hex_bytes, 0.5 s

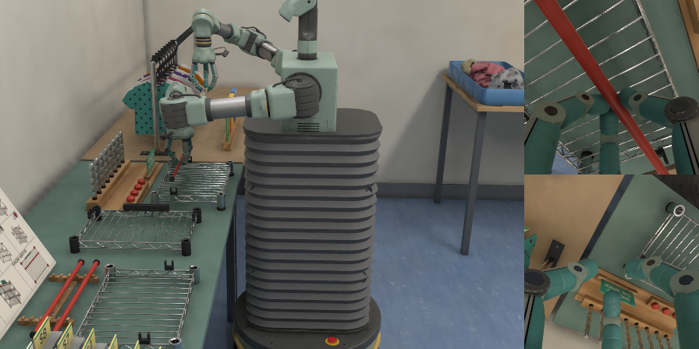R -216 536 2391, 0 100 0, -4 0 -100, 30, tips 0 -23 147, 20 12 147, -20 12 147. L -279 742 2104, 0 100 0, -100 0 4, 7, tips 0 16 147, 7 -7 144, -7 -7 144. Base. Camera 850, 0 35 94, 100 0 0

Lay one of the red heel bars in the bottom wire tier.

7FF7F9804800800800CA68008008008008008008008008007E97C792780989881CFFF800800800800800800800800800800800800
